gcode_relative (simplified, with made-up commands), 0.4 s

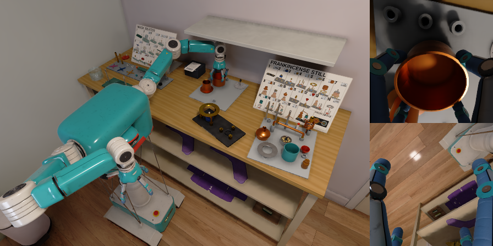R 354 -222 1031, 0 0 -100, 0 100 0, 126, tips 0 -73 123, 72 0 123, 0 72 123, -72 0 123. L 302 739 929, 0 0 -100, 68 73 0, 85, tips 0 50 124, 49 0 123, 0 -49 124, -49 0 123. Base. Camera 795 -503 1798, -39 60 -70, 87 48 -8

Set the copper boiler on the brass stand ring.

T2 G91 G1 X13.9 Y-25.2 Z23.9 A0.0 B0.0 C0.0 S70.2
T2 M100 (index) -0.1 0.0 1.1
T2 M100 (ring) -0.6 0.0 1.0
